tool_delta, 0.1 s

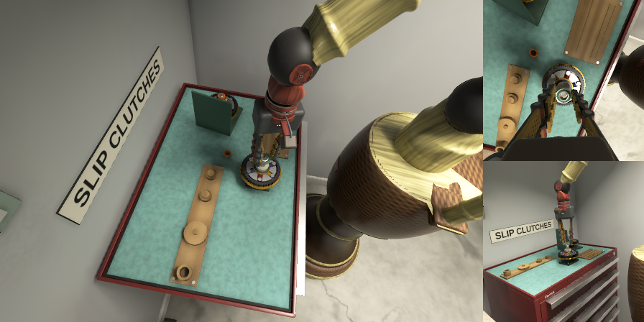R 99 486 316, 0 100 0, 98 0 18, 30. Camera 609, 7 85 52, 100 -8 0

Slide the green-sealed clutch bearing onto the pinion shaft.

R500500504500500500491
